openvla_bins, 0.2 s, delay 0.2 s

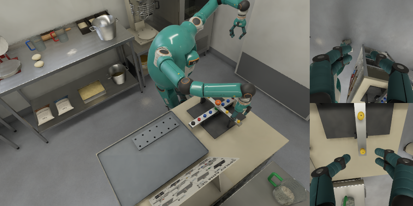R 480 74 1089, 17 57 80, 82 -53 20, 53, tips 0 -33 145, 12 36 146, -12 38 145. L 645 -527 1502, 11 64 76, 74 46 -49, 40, tips 0 29 146, 12 -29 146, -12 -28 146. Base. Camera 1099, -10 -64 -76

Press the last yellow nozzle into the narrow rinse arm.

107 107 130 121 124 132 101 128 128 128 128 128 128 128 128 128 128 128 128 128 128 128 82 128 128 128 128 128 128 128 128 128 128 128 128
